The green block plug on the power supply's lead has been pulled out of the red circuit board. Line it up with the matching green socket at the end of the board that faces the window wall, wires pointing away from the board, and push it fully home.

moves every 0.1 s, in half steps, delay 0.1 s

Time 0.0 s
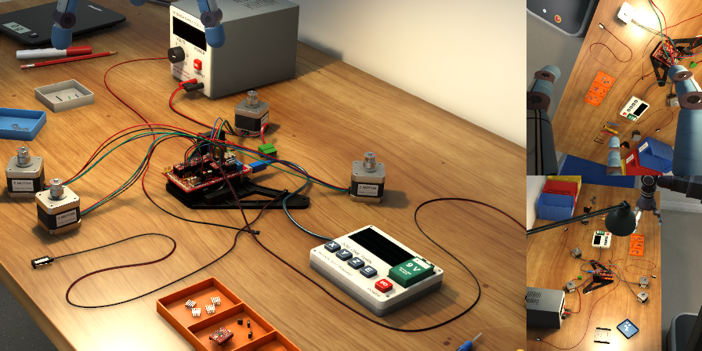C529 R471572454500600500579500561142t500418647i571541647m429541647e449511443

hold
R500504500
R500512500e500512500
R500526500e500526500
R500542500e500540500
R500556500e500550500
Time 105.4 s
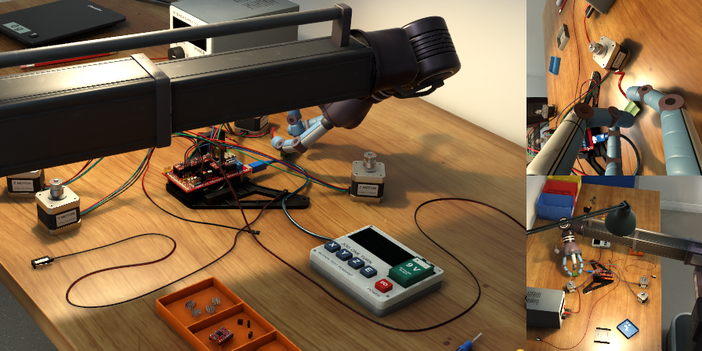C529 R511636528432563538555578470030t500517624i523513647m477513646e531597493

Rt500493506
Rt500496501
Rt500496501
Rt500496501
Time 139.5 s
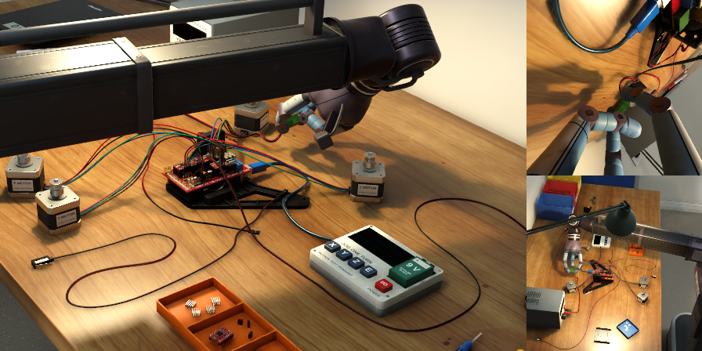C529 R517636529456572553442432545025t500525613i517508649m484507649e523591486

R498500500526494461500
R498500500524496460500
R498500500520496458500
R498498500517496457500
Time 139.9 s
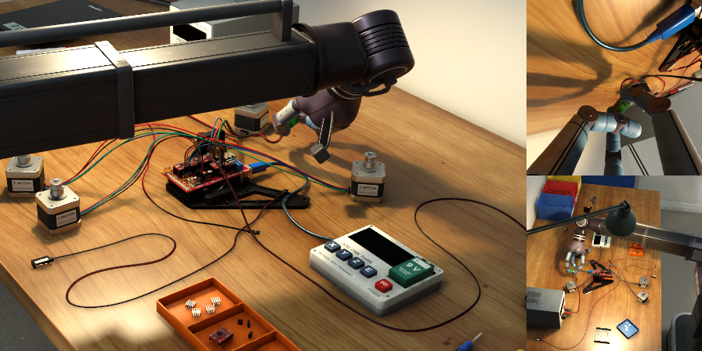C529 R517636529470572563426441533025t500525613i517508649m484507649e514591480

R498498502513496455500
R496500503511498454500
R496500501507498454500
R496500501504498453500
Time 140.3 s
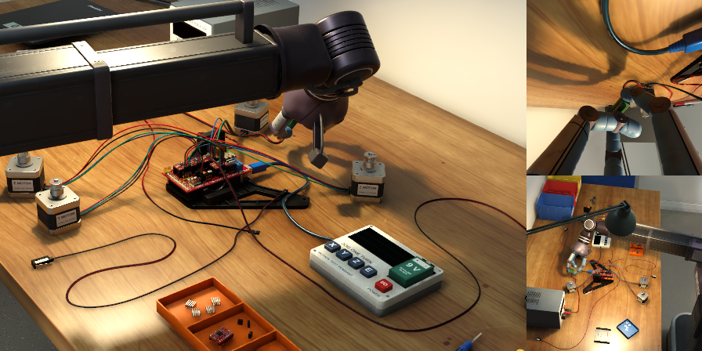C529 R517636530488572568412460527025t500525613i517509649m484507649e504591477

R498498500501498453500
R496498503499498454500
R496498503495498454500
R496500503493498455500
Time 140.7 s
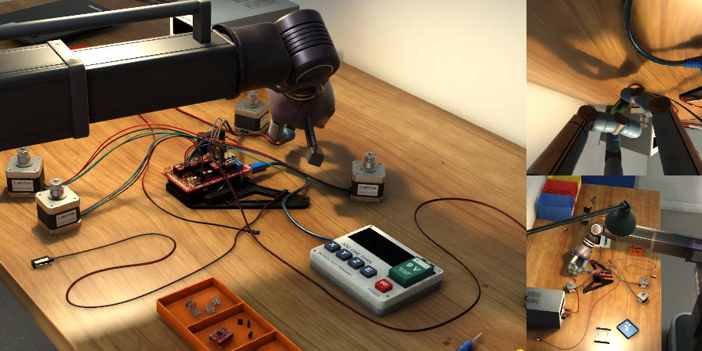C529 R517635530507572569404486525025t500525613i517509649m484507649e492591476

R496498503489500455500
R496498503487500456500
R497498505483500458500
R498498502487500470500
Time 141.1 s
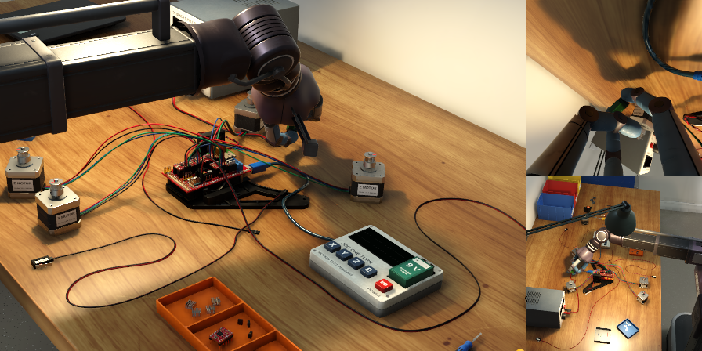C529 R517635531526572564404513524025t500525613i517509649m484507649e481591477

hold
hold
hold
hold
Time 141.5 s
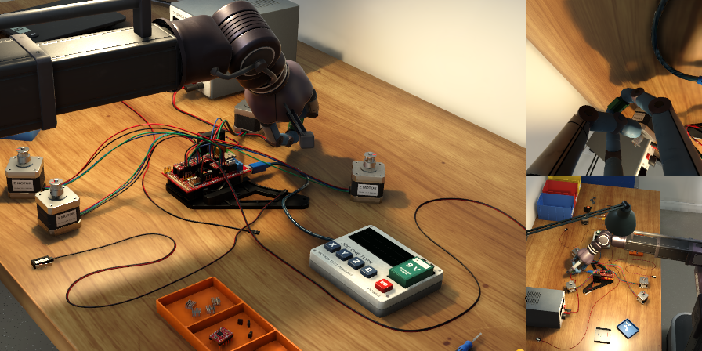C529 R517635531533572561406524523024t500525613i516509649m484506648e476591479

hold
hold
hold
hold
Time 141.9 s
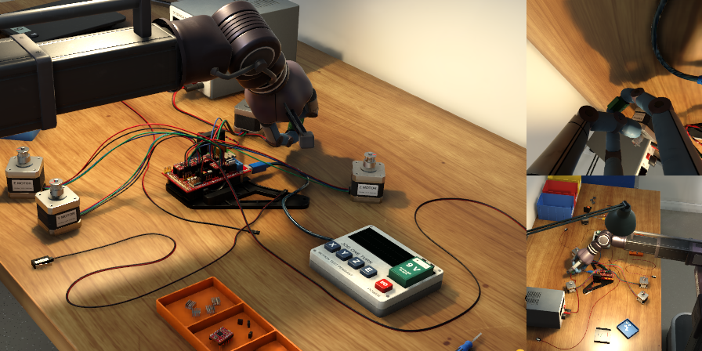C529 R517635531533572561406524523024t500525613i516509649m484506648e476591479

hold
hold
hold
hold
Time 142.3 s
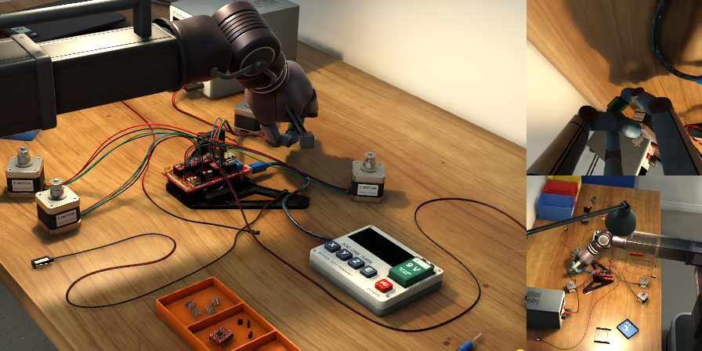C529 R517635531533572561406524523024t500525613i517509649m484506648e476591479

hold
hold
hold
hold
hold
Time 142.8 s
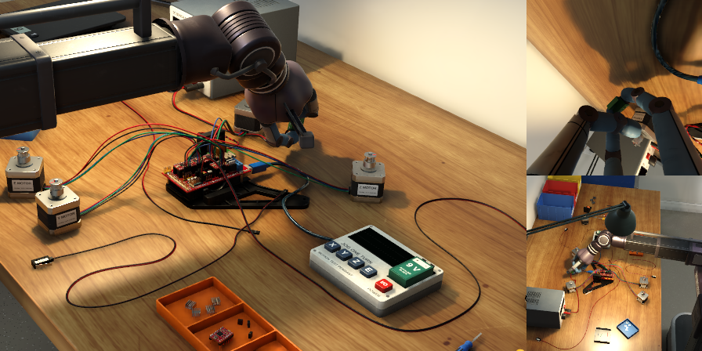C529 R517635531533572561406524523025t500525613i517509649m484506649e476591479

hold
hold
hold
hold
